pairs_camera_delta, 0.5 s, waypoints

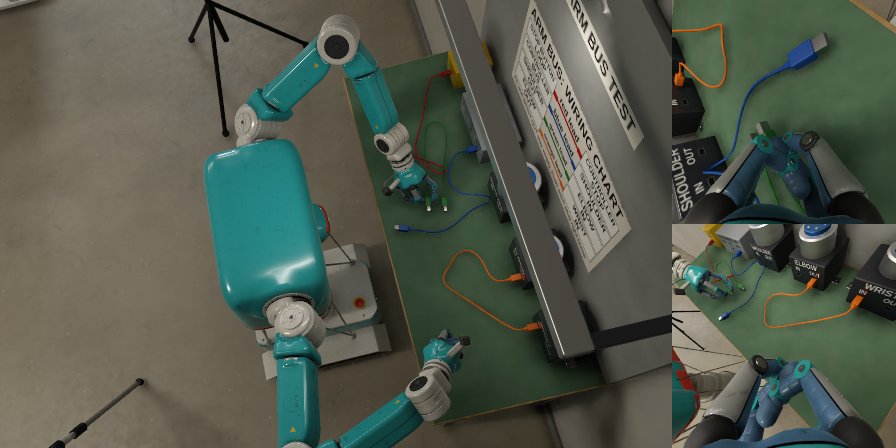R 260 252 1372, 37 -42 83, 23 90 36, 19, tips 0 9 110, -18 0 73, 0 41 123, 13 0 96. L 234 -58 1665, 43 77 48, -90 36 24, 8, tips 0 -8 111, -17 0 76, 0 -29 123, 12 0 97. Base. Camera 1577, -12 -35 -93

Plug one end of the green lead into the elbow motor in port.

R: position x=+0 y=+0 z=+0 grip=-15 thumb thumb_x=+0 thumb_y=+14 thumb_z=-18 index index_x=+0 index_y=+0 index_z=+6 middle middle_x=+0 middle_y=+0 middle_z=+0 ring ring_x=+2 ring_y=+0 ring_z=+2 | L: position x=-24 y=+9 z=-63 rotation rx=-4.6 ry=-13.9 rz=+1.2 grip=-8 thumb thumb_x=+0 thumb_y=-14 thumb_z=-16 index index_x=+0 index_y=+0 index_z=+4 middle middle_x=+0 middle_y=+13 middle_z=-5 ring ring_x=+2 ring_y=+0 ring_z=+0 | base forward=+0 left=+0 turn_left=+0.0
